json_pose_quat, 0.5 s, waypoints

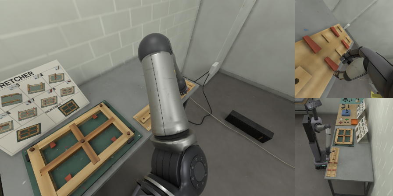R 207 -610 40, 0 0 -100, -18 -98 0, 31, tips 12 17 105, 20 61 105, 6 61 106, -8 34 55. Base. Head -56 48. Camera 94 -68 589, 37 -55 -74, -83 -56 0
{"arm": {"position": [0.207, -0.610, 0.040], "rotation": [0.001, -0.996, 0.089, 0.000], "gripper": 0.031, "thumb": [0.012, 0.017, 0.105], "index": [0.020, 0.061, 0.105], "middle": [0.006, 0.061, 0.106], "ring": [-0.008, 0.034, 0.055]}, "base": [0.000, 0.000, 0.000], "head": [-0.981, 0.839]}

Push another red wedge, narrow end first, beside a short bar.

{"arm": {"position": [0.207, -0.611, 0.015], "thumb": [0.013, 0.017, 0.105], "index": [0.020, 0.062, 0.105], "middle": [0.006, 0.061, 0.105]}}
